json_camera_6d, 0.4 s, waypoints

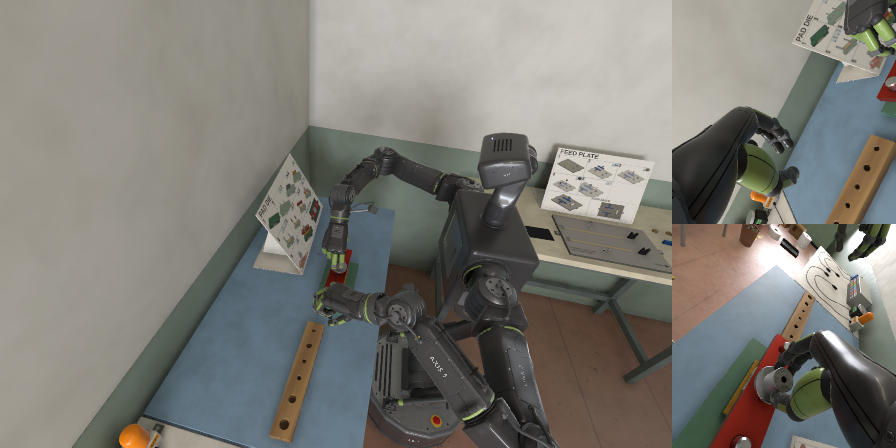R 10 124 1027, -4 75 66, -17 64 -75, 22, tips 13 28 124, 25 66 125, 5 65 124, -10 40 59, -21 40 54. L -23 220 743, -49 67 56, 67 70 -25, 24, tips 15 -27 124, 24 -66 125, 6 -67 125, -10 -41 66, -21 -39 60. Base. Camera 1758, 6 -75 -66
{"right": {"position": [0.010, 0.124, 1.027], "rotation": [0.985, 0.143, -0.097, -0.167, 0.644, -0.747], "gripper": 0.022, "thumb": [0.013, 0.028, 0.124], "index": [0.025, 0.066, 0.125], "middle": [0.005, 0.065, 0.124], "ring": [-0.010, 0.040, 0.059], "little": [-0.021, 0.040, 0.054]}, "left": {"position": [-0.023, 0.220, 0.743], "rotation": [0.561, -0.246, 0.790, 0.666, 0.702, -0.255], "gripper": 0.024, "thumb": [0.015, -0.027, 0.124], "index": [0.024, -0.066, 0.125], "middle": [0.006, -0.067, 0.125], "ring": [-0.010, -0.041, 0.066], "little": [-0.021, -0.039, 0.060]}, "base": [0.000, 0.000, 0.000]}

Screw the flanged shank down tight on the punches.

{"right": {"position": [0.010, 0.124, 1.027], "rotation": [0.691, 0.498, -0.524, -0.721, 0.428, -0.545], "gripper": 0.008, "thumb": [0.019, 0.053, 0.115], "index": [0.022, 0.051, 0.120], "middle": [0.006, 0.056, 0.121], "ring": [-0.010, 0.042, 0.056], "little": [-0.021, 0.041, 0.051]}, "left": {"position": [-0.024, 0.220, 0.743], "rotation": [0.561, -0.246, 0.791, 0.666, 0.702, -0.254], "gripper": 0.024, "thumb": [0.015, -0.027, 0.124], "index": [0.024, -0.066, 0.125], "middle": [0.006, -0.068, 0.125], "ring": [-0.010, -0.041, 0.066], "little": [-0.021, -0.039, 0.060]}, "base": [0.000, 0.000, 0.000]}
